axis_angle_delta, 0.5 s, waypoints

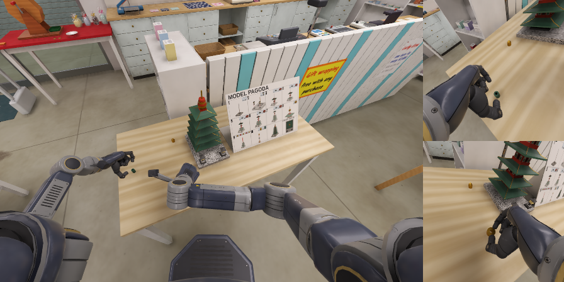R 398 138 47, 13 32 -94, 93 -36 1, 8, tips 18 28 106, 18 60 108, 7 44 67, -10 40 60, -21 40 54. L 444 382 38, -4 -34 -94, -99 11 0, 30, tips 15 -16 108, 16 -79 107, 6 -43 74, -10 -40 66, -21 -39 59. Base. Camera 108 4 680, 62 1 -79, 1 -100 0

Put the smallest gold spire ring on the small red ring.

right position: 4.4 -1.8 11.1; rotation: 0.00 0.75 -0.66 0.7; gripper: 0.4; thumb: 0.0 0.2 -0.2; index: 0.1 -0.5 -0.2; middle: 0.0 0.1 -0.3; ring: 0.0 0.1 -0.2; little: 0.0 0.1 -0.2
left position: 0.0 0.0 0.0; rotation: -0.53 0.14 -0.83 0.3; gripper: 3.1; thumb: 0.0 0.1 0.1; index: 0.0 -0.1 0.0; middle: 0.0 0.0 0.0; ring: 0.0 0.0 0.0; little: 0.0 0.0 -0.1
base: 0.0 0.0 0.0
